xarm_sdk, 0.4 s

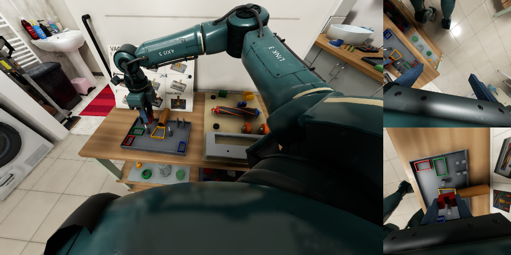R 495 -113 955, 1 0 -100, 77 -64 1, 39. L 364 203 1163, 0 0 -100, 0 100 0, 110. Base. Head -34 49. Camera 94 -44 1301, 55 -37 -75, -57 -82 0
right.set_servo_cartesian([495.3, -112.6, 955.1, 179.6, -0.2, 50.4])
right.set_gripper_position(302)
left.set_servo_cartesian([363.7, 203.1, 1162.6, 180.0, 0.0, -180.0])
left.set_gripper_position(850)
base.move(0.0, 0.0, 0.0)
head.move(-34.4, 48.5)

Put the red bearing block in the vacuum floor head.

right.set_servo_cartesian([506.5, -15.5, 945.0, 179.8, -0.5, 48.4])
right.set_gripper_position(233)
left.set_servo_cartesian([363.6, 203.1, 1162.2, 180.0, 0.0, -180.0])
base.move(-0.1, -0.1, 0.0)
